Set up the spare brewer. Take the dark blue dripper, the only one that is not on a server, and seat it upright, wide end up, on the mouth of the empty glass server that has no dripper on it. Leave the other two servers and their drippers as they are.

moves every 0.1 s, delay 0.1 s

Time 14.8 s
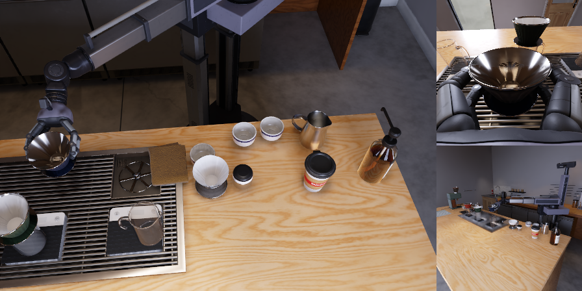C555 R385724404508531405400501492102t518442647i518559647m482547647r482456647e398705481

hold
R504499499
R510499497
R523498493499500500500
R535496489498500500500
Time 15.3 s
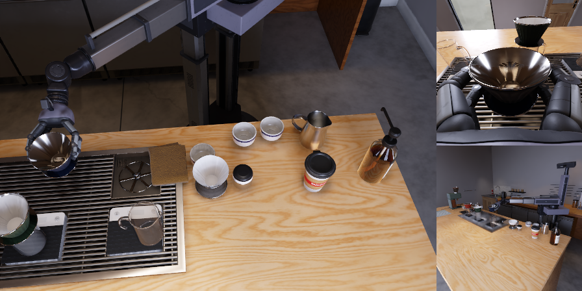C555 R388724403508531405400501492102t518442647i518559647m482547647r482456647e402705479

R544493486497500500500
R547491484495500500500
R548489483494500500500
R548488482494500500500
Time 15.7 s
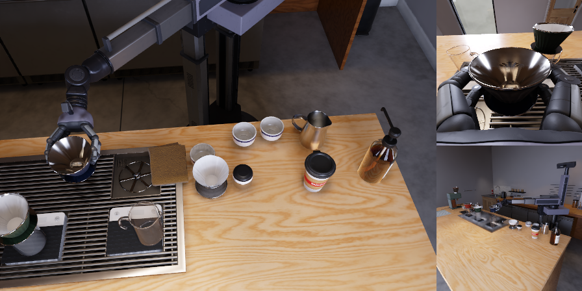C555 R407721397508526404400500492102t518442647i518559647m482547647r482456647e420705475

R548488481494500500500
R546489479494500500500
R544491475495500500500
R543493471496500500500
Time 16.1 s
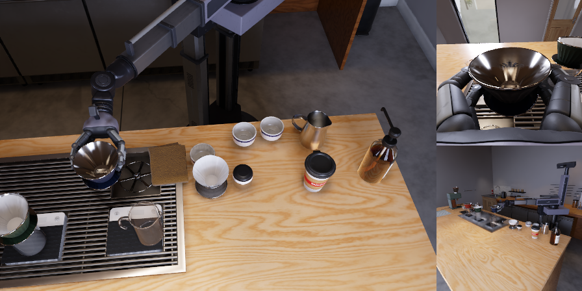C555 R426716388508518402400500492102t518442647i518559647m482547647r482456647e437705468

R540495467
R536498465
R534499463
R531499463
